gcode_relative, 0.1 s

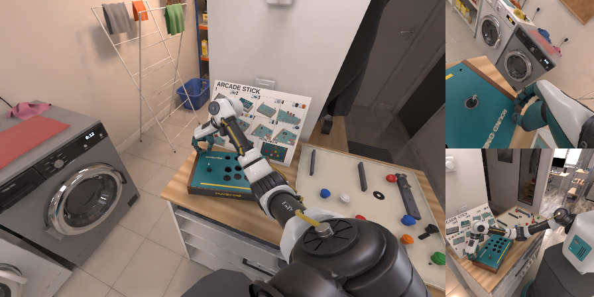R 553 -341 76, -1 0 -100, 66 75 0, 16, tips 15 32 124, 24 62 126, 7 63 125, -10 40 66, -21 39 59. Base. Head -38 42. Camera 72 -56 611, 57 -45 -69, -61 -79 2

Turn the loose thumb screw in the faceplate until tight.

G91 G1 X-0.2 Y0.4 Z-0.2 A0.0 B0.1 C-10.8 S0.6
M100 (thumb) 0.1 1.7 -0.2
M100 (index) -0.1 -1.8 -0.1
